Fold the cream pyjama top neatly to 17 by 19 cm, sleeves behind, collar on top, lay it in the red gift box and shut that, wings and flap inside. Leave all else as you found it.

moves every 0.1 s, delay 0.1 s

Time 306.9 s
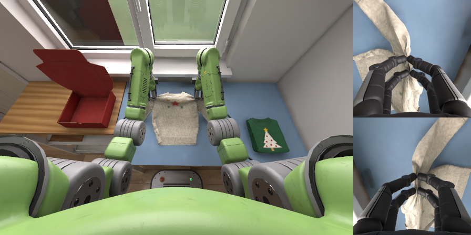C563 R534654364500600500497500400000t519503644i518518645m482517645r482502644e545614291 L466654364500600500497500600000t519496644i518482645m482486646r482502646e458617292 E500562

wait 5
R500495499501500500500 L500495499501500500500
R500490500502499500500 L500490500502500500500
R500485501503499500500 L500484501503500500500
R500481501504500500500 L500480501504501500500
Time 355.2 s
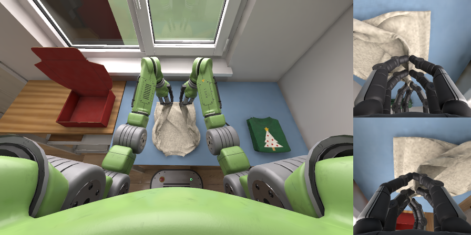C563 R513659358474596500515504401000t519496646i518505648m482515646r482500646e543616284 L491660359526597500515496599000t519500645i518486646m482485646r482500646e460615284 E500562

R500521509 L500521509
R500523509501499500500 L501522509501501500500
R500523508 L501523508
R500521507 L500521507
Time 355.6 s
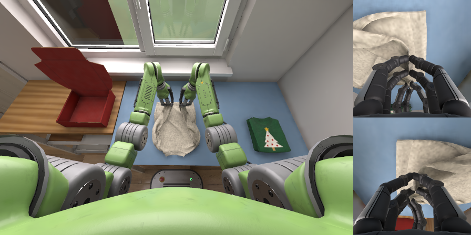C563 R513669362473596500516504401000t519496646i518505648m482515646r482500646e543619287 L491669364526596500516496599000t519500645i518486646m482485646r482500646e461617288 E500562

R500518506 L500518506
R500514504501499500500 L500513504
R500510502 L500509502
L500504500
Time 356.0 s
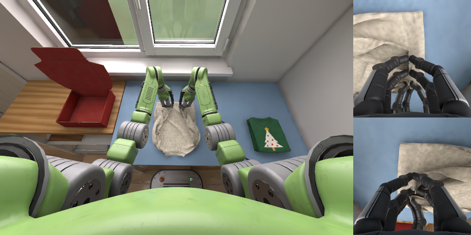C563 R513677365473596500517504401000t519496646i518505648m482515646r482500646e543621288 L491677366526596500516495599000t519500645i518486646m482485646r482500646e461619290 E500562

R500500499
hold
hold
Rt500529480i500455465m500459475r500539468 L499499499500501500500i500541474m500543473
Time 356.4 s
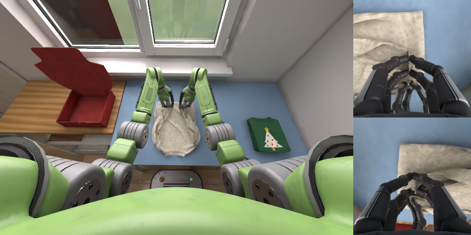C563 R513678365473596500517505401000t519496646i518505648m482515646r482500646e543621289 L491678367526596500516495599000t519500645i518486646m482485646r482500646e461619290 E500562

R500499499t500520487i500466476m500468483r500528479 Lt500484489i500532483m500534482r500472479
R500498498t500500496i500492492m500487495r500502494 L500498498t500503497i500512495m500513494r500497494
Rt500486500i500512498m500503500r500483500 L500498497t500517501i500496500m500497500r500517500
R500498498t500486501i500515500m500506502r500481501 L500498497t500518502i500492502m500493501r500519501
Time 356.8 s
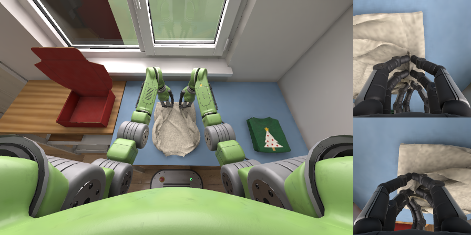C563 R513677365473596500517505401000t519493645i518505646m482513645r482496645e543621288 L491677366526596500517495598000t519505644i518489645m482487645r482503645e461619290 E500562

R500498498m500509503r500482502 L499498498t500515502i500489503m500490502r500519502
R500498499m500505501r500492501 L499498498t500505501i500495501m500495501r500508501
R500498499i500503500m500501500r500498500 Lm500499500
Rr500501500 L500499498r500499500
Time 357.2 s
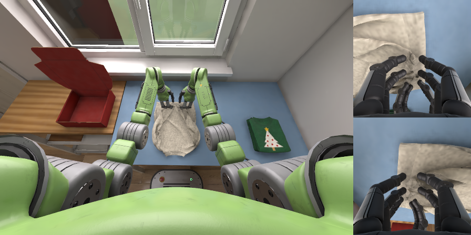C563 R513677365473596500517505402022t519480647i518519647m482520647r482479647e543621288 L491677366526596500517495598025t519521647i518480647m482480646r482521647e461619289 E500562

Lr500499500
Rr500501500
hold
R500498499t500498500i500503500m500502500r500498500e500493501 L500499499t500503500i500497500m500497500r500503500e501493501
R501493498500501499500t500497500 L499494499500501501500t500505500i500495500m500495500r500505500
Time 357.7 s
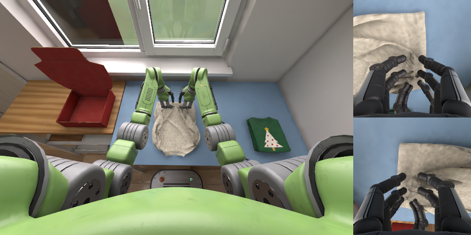C563 R513677364473596500517505401024t519480647i518520646m482520647r482480647e543621288 L491677366526596500517495598025t519520647i518480646m482480646r482520647e461619289 E500562

R502486498499503498500m500502500 L498488498501502502500
R502479497499504497500 L496482496501503502500
R501473497499505496500 L495477496501504503500
R501478497498508496500 L494479495501505504500
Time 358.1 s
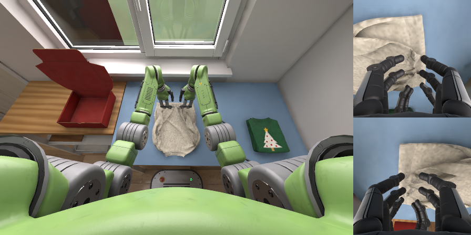C563 R513672364477597500512503401029t519477647i518522647m482522647r482478647e543620288 L489673365524597500521495598034t519525647i518475646m482475646r482525647e461618288 E500562

R501485499499511498500 L493483493501507504500
R500490500499515499500 L491488491501511503500
R500491499499517499500 L491491490501514502500
R500492498499518500500 L491493488501514502500
